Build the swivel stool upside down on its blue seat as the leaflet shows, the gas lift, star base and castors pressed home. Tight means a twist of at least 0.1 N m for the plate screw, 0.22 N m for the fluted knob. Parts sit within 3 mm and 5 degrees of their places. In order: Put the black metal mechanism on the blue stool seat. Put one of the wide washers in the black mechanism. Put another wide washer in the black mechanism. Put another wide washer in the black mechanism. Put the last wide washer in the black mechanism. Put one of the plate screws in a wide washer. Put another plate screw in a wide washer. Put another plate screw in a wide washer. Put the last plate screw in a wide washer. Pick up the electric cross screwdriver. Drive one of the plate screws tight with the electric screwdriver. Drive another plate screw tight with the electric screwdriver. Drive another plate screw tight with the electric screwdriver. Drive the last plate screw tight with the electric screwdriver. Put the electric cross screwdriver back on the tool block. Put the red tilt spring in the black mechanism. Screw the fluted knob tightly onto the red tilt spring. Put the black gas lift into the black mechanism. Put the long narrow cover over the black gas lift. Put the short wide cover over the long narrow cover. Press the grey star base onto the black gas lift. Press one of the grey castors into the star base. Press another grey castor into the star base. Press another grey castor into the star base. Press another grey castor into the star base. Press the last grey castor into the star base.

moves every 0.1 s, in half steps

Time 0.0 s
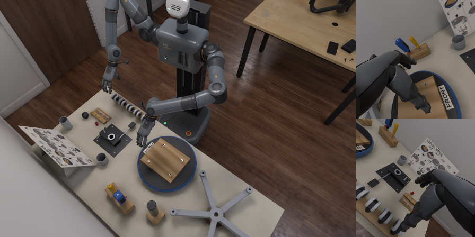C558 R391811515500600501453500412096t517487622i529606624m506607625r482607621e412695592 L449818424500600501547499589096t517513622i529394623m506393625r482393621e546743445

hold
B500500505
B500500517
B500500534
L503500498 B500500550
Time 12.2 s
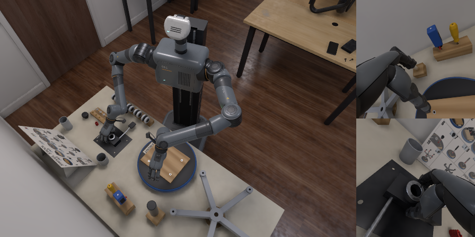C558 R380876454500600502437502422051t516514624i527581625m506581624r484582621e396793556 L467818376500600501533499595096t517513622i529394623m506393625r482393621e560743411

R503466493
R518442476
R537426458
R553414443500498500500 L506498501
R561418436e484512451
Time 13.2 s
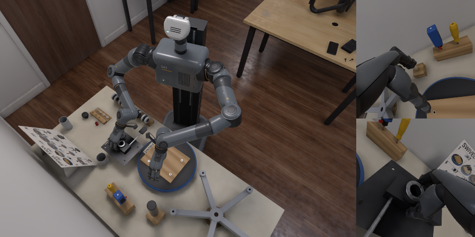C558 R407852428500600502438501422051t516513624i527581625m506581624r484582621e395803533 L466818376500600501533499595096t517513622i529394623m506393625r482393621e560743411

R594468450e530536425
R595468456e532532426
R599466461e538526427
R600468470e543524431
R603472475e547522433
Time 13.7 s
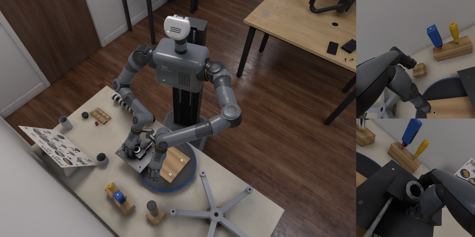C558 R433845415500600502439501421051t516513624i527581625m506581624r484582621e405811513 L466818375500600501533499595096t517513622i529394623m506393625r482393621e560743411

R605480478e552520437
R605488481e555516442
R605500485e558514450
R605508488e559512456
R600512491t507553479m500482496e558508461
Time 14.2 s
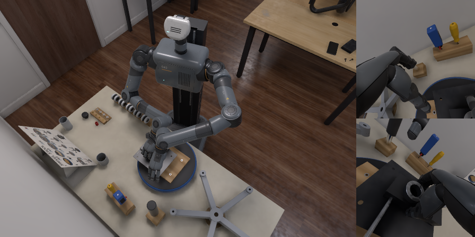C558 R462846410500600501439501421051t516513624i527581625m506581624r484582621e421816497 L467818376500600501533499595096t517513622i529394623m506393625r482393621e560743411

R588514492e554506469
R554518495e535504484
R522518500e512502497
R504508502
hold
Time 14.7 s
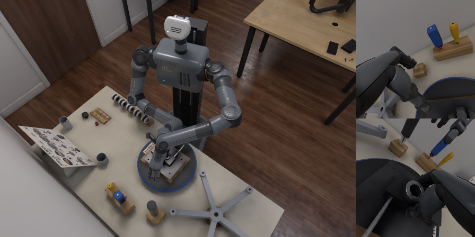C558 R474852408500600501439501421051t517513624i527581625m506581625r484581621e429817493 L467818375500600501533499595096t517513622i529394623m506393625r482393621e560743411

hold
hold
hold
hold
L501498502
R502490503
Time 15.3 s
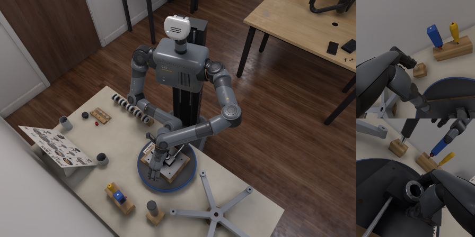C558 R474852408500600501439501421051t517513624i527581625m506581625r484581621e429817493 L467818375500600501533499595096t517513622i529394623m506393625r482393621e560743411

hold
hold
hold
R499502506
R500512507501498497500
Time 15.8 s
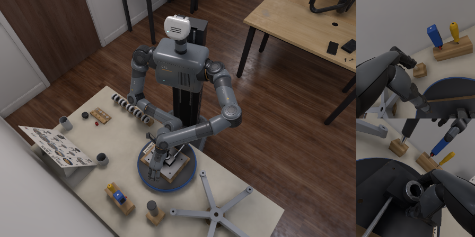C558 R475853409500600501439501421051t517513624i527581625m506581625r484581621e429817494 L467818375500600501533499595096t517513622i529394623m506393625r482393621e560743411

R497518507 L499498503
R497514502
R498510501
R500504500
R501498502
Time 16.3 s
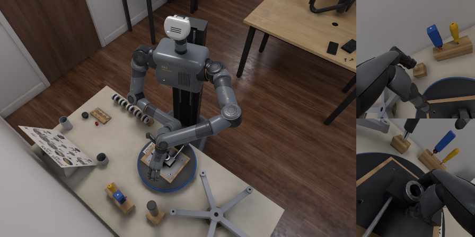C558 R474858409501600501439502420051t517513624i527581625m506581625r484581621e428817496 L467818375500600501533499595096t517513622i529394623m506393625r482393621e560743411

hold
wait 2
R501500502t502529494i499484498m500491499r500496500
Rt500501500i500499500m500499500r500499500
Rt500499500i500501500m500501500r500501500
Rt500499500i500501500m500501500r500502500
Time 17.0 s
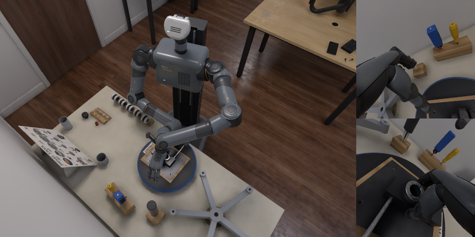C558 R474858409501600501439502420056t517511624i527583625m506583625r484582621e429817496 L467818376500600501533499595096t517513622i529394623m506393625r482393621e560743411

R501500502t500499500i500502500m500502500r500502500
Rt500498500i500502500m500503500r500503500
Rt500492499i501508500m500509500r499508500
Rt500489499i501513500m500513500r499513500
Rt500492500i501510500m500509500r499510500
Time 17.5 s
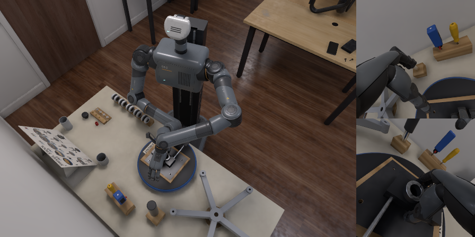C558 R475858409501600501439502420075t517502623i528594625m506594625r483594621e429818496 L467818376500600501533499595096t517513622i529394623m506393625r482393621e560743411

Ri500504500m500503499r500504500
Rt500500501i500498499m500498499r500498500
Rt500501500i500496500m500497500r500496500
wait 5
R500500500
hold
hold
R500484500
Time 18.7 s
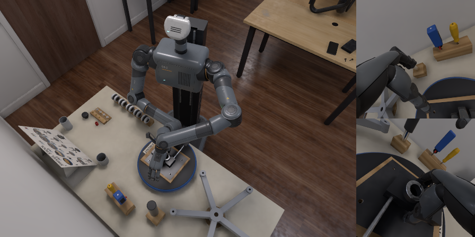C558 R474858410501600502439502420075t517501624i528592625m506592625r483592621e429818496 L467818376500600501533499595096t517513622i529394623m506393625r482393621e560743411

R500468500
R500460500
R500464500
R502478499
R500492500
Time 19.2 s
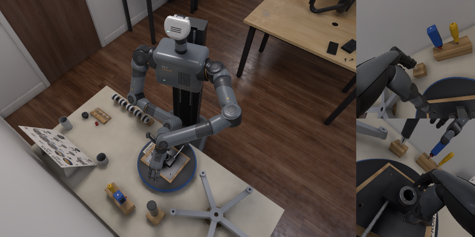C558 R474850409501600502439502421075t517501624i528592625m506592625r483592621e429817494 L467818376500600501533499595096t517513622i529394623m506393625r482393621e560743411

hold
hold
hold
Rt500499500i500502500m500494499r500499500
Rt500495500i501506500m500477491r501484497
Rt500490499i501511499m500457471r503459481
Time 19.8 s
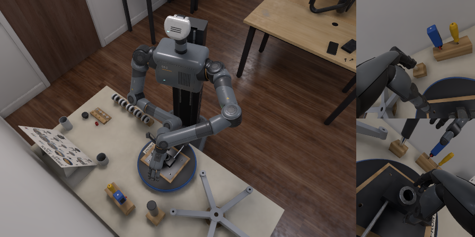C558 R474850409501600502439502420072t517498624i528596625m506576620r484582620e429817494 L467818376500600501533499595096t517513622i529394623m506393625r482393621e560743411

Rt500488499i501511499m500460457r503452458
Rt500491498m500477465r502467454
Rt500495499
Rm500498493
Rm500499495r500499494
